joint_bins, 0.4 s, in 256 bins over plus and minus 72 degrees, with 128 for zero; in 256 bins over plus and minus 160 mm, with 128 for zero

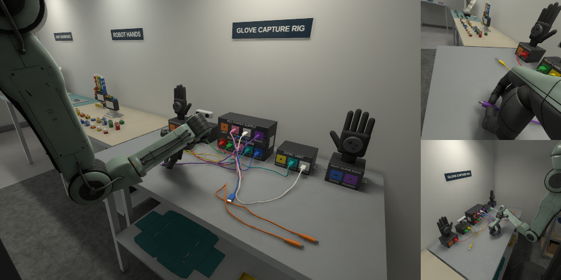R joints 22 3 109 47 -111 -47, 440 21 23, -28 25 -92, 64 77 2, 0, tips 23 42 128, 25 65 131, 8 54 76, -13 51 68. Torso joints 605. Base. Camera -71 -559 467, 74 53 -40, 59 -81 1

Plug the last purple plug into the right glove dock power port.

150 129 147 130 128 155 1 128 130 127 128 126 127 128 128 128 128 129 128 128 128 128 128
